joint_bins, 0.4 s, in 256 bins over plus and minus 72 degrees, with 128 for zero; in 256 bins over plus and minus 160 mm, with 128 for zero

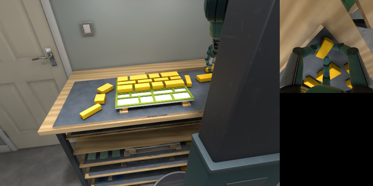R joints 37 48 46 33 -71 123, 578 -310 926, 0 0 -100, -96 -27 0, 40, tips 0 -29 154, 24 14 154, -25 14 153. Torso joints 738. Base. Camera -350 282 1404, 83 -7 -55, -12 -99 -5

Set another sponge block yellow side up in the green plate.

128 128 128 128 128 128 39 128 127 126 127 127 126 130 128 126 128 128 128 128
